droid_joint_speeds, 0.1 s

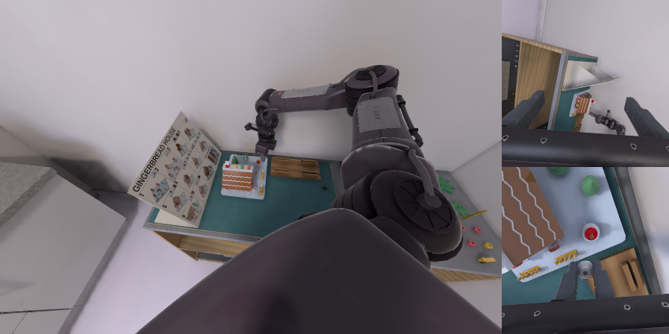R joints 98 61 -123 83 -64 7 -93, 487 -418 115, 0 0 -100, 44 -90 0, 19. L joints 105 146 -86 122 -72 48 138, 262 439 365, 66 -56 -50, 45 -23 86, 110. Torso joints 858. Base. Head -38 52. Camera 112 -46 712, 48 -38 -79, -61 -79 0

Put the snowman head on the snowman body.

[0.09, -0.21, -0.11, -0.22, 0.02, 0.17, -1.20, 1.00, 0.00, 0.00, 0.00, 0.00, 0.00, 0.00, 0.00, 0.00, 0.000, 0.000, 0.000, 0.00, 0.00, 0.00]
